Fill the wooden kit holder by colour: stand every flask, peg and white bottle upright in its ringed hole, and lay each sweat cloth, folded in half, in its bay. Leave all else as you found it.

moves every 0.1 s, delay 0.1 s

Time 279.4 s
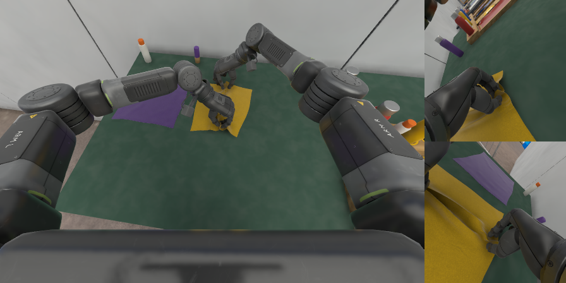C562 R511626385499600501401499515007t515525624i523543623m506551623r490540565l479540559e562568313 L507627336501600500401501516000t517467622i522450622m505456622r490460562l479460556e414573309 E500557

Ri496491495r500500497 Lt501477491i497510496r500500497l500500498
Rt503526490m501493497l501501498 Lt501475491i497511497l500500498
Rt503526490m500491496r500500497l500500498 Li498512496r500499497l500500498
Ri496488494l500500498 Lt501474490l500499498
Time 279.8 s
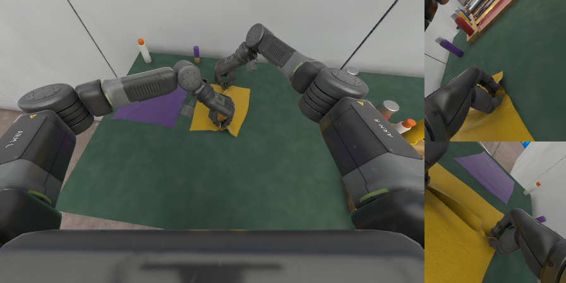C562 R511627385499600500401499515000t516532623i522544624m506545621r490540562l479540556e562568313 L507627336501600500401502516000t517467622i522451623m506457623r490460559l479460554e414573309 E500557

Rt503527490m499491496r500501497l500500498 Lt501473489i496513494m498511493
Rt503527489m499491495r500501497l500501498 Li494510496r499499499l500499499
Rt503528489m499490495l500501498 Li494511495l500499499
Rr500501498 Li497513494r499499499
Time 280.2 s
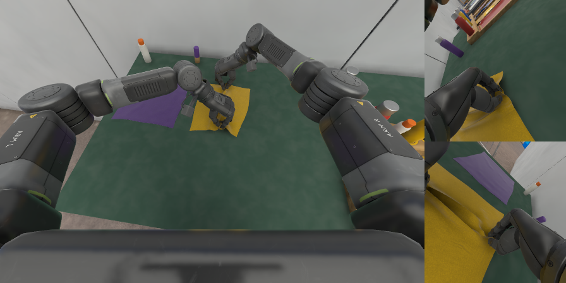C562 R511627385499600500401499515000t516531623i523544624m505543622r490540559l478540553e562568313 L507627336502600500401502516000t517466623i522452624m506456623r490459557l479459552e414573309 E500557

Rt503529489l500501499 Lr500499499
Rm498490494r500501499l500501499 Li498514494r500498499
R499500498500500501500r500501499 Li495512494
Lt500473489
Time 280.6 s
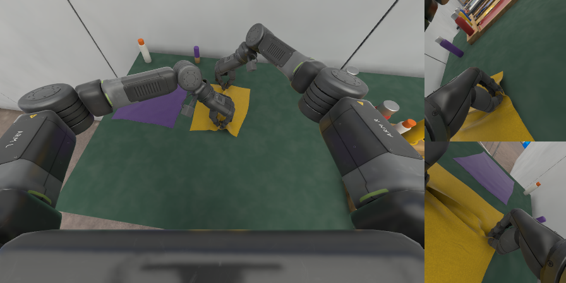C562 R510627385499600500401499515000t516531624i523544624m506543623r490541557l478542551e562568313 L507627336502600500401502516000t518466623i525453624m506456623r490458556l478458551e414573309 E500557

Rr500502499
hold
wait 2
R500501499
hold
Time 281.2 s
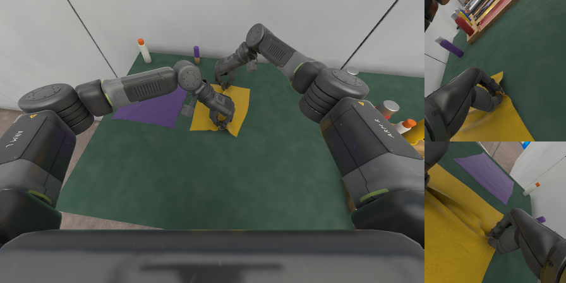C562 R510627385498600501401498515000t516531624i523544624m506543623r490543556l478542551e562568313 L507627335502600500401502516000t519465623i526453624m506456623r490457556l478458551e414573309 E500557

hold
R499499498 L499500500
R499498498 L499498500
R500494499 L499494499
